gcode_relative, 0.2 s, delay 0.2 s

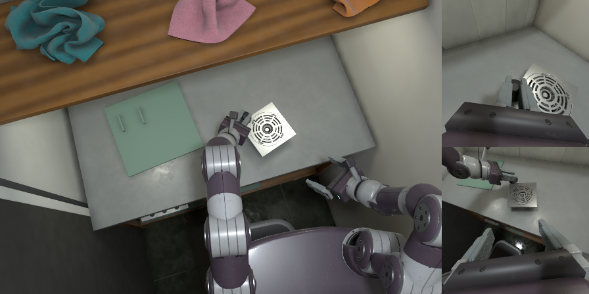R 306 -146 247, 56 39 -73, 58 -82 0, 94. L 569 27 109, 63 -55 -55, -65 -76 0, 18. Base. Camera 162 193 1356, 24 -5 -97, -19 -98 0

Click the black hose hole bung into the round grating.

T1 G91 G1 X0.2 Y-0.4 Z-0.1
T2 G91 G1 X-15.3 Y-22.3 Z-3.5 A0.2 B0.0 C-1.8 S0.0
